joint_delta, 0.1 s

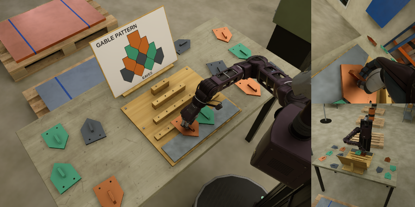R joints 61 45 -74 120 72 -57 -5, 411 -25 48, 2 2 -100, 26 96 2, 8, tips 13 31 103, 19 51 104, 5 52 104, -9 36 47, -18 35 43. Torso joints 627. Base. Camera 165 543 1055, 35 -47 -81, -81 -58 -2

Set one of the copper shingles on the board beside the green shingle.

R495500498497496504496492t501511496i499494498m500495498r500500500l500500500 B500500500
